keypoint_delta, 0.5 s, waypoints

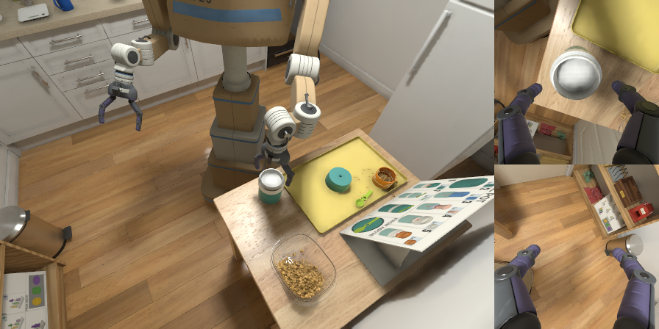R -476 598 614, -27 78 -56, -95 -31 3, 106, tips 0 -62 146, 0 61 147. L 72 660 425, -1 100 -1, 82 1 -57, 102, tips 0 60 145, 0 -59 146. Base. Camera 805, -2 82 58, 100 2 0

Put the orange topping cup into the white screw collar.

R500500500497499500505501499t500500499i500500500 L552489519524494561504505411t500495500i500506500 B500500500
